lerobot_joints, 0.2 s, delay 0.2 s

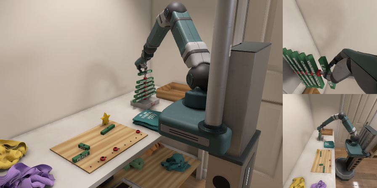R joints 33 39 90 4 -44, 631 -389 991, 2 -51 -86, 100 0 2, 7, tips 16 32 124, 15 62 125, 6 45 63. Torso joints 647. Base. Camera -283 837 1371, 57 -75 -33, -80 -61 0
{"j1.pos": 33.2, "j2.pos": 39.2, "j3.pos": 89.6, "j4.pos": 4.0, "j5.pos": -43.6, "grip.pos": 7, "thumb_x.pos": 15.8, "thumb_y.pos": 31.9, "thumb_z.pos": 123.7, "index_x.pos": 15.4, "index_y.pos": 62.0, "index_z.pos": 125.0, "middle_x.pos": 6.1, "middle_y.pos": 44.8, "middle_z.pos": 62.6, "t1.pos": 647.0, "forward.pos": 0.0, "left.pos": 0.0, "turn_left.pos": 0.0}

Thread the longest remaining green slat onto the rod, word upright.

{"j1.pos": 33.2, "j2.pos": 41.8, "j3.pos": 89.9, "j4.pos": 1.1, "j5.pos": -43.6, "grip.pos": 0, "thumb_x.pos": 16.5, "thumb_y.pos": 41.9, "thumb_z.pos": 120.8, "index_x.pos": 16.7, "index_y.pos": 54.0, "index_z.pos": 122.3, "middle_x.pos": 6.0, "middle_y.pos": 44.8, "middle_z.pos": 62.6, "t1.pos": 647.0, "forward.pos": 0.0, "left.pos": 0.0, "turn_left.pos": 0.0}
